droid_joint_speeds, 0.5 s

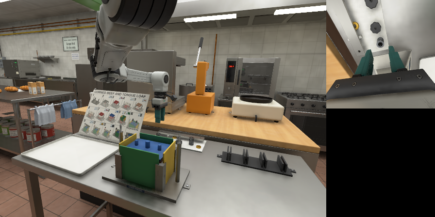R joints -58 70 89 67 -71 -84 -97, 863 185 134, 0 -1 -100, -100 5 0, 39. Torso joints 585. Base. Camera 43 -169 400, 90 37 -22, 39 -92 3

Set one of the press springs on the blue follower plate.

[0.06, -0.14, 0.01, -0.19, 0.09, 0.13, 0.10, 0.58, 0.000, 0.000, 0.000, 0.000]
